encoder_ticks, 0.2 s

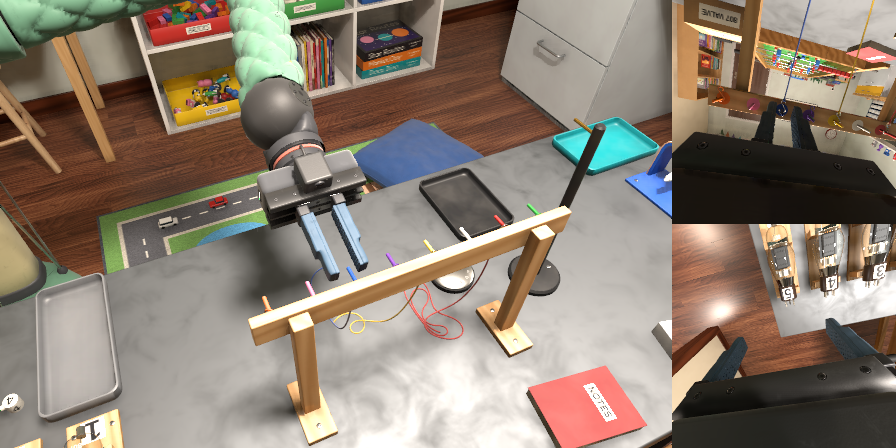R joints 85 11 -60 74 76 -116 58, 885 53 177, 0 0 -100, 0 100 0, 110. L joints 56 100 -57 110 52 -18 44, 738 718 177, 96 0 -26, 0 100 0, 21. Torso joints 456. Camera 1037 585 586, -63 26 -73, 40 92 -1
3020,2177,1364,2890,2915,729,2710,110,2687,3180,1402,3302,2640,1848,2554,21,456

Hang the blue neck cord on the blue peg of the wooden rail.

3021,2177,1364,2889,2916,729,2710,110,2707,3233,1362,3333,2622,1883,2587,61,455
